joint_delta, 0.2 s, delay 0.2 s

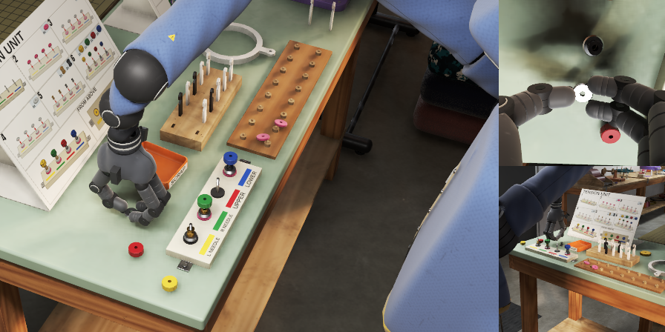R joints 118 -6 -113 93 -63 27 -4, 667 257 885, -1 -1 -100, -97 -23 1, 11, tips 0 -19 159, 15 15 160, -15 16 160. Torso joints 544. Base. Camera -86 1071 2071, 37 -62 -69, -82 -56 6

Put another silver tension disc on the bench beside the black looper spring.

R487496488506514478512489t500505498i500498499m500496498 B500500500
